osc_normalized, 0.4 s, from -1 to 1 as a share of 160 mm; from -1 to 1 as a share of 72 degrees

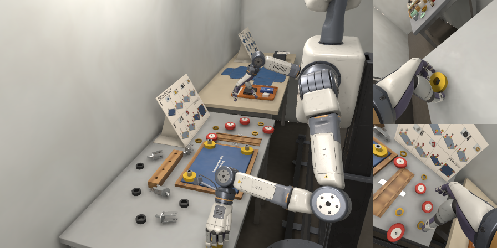R 428 -425 186, -24 0 -97, 97 2 -24, 96, tips 15 -12 123, 21 106 124, 4 106 125, -13 107 122, -28 104 102. L 321 468 19, 0 0 -100, 0 -100 0, 45, tips 15 -5 125, 15 -88 126, 6 -44 74, -10 -41 66, -21 -39 60. Base. Camera 78 1219 847, 36 -82 -44, -92 -38 -4

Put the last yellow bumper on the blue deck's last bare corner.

[0.000, 0.000, 0.000, 0.000, 0.000, 0.000, -1.00, 0.000, 0.000, 0.000, 0.000, 0.000, 0.000, 0.000, 0.000, 0.000, 0.000, 0.000, 0.000, 0.000, 0.000, 0.000, -0.001, 0.001, -0.003, 0.000, 0.000, 0.000, 0.22, 0.000, -0.049, 0.000, 0.000, 0.050, 0.000, 0.000, 0.000, 0.000, 0.000, 0.000, 0.000, 0.000, 0.000, 0.000, 0.000, 0.000, 0.000]
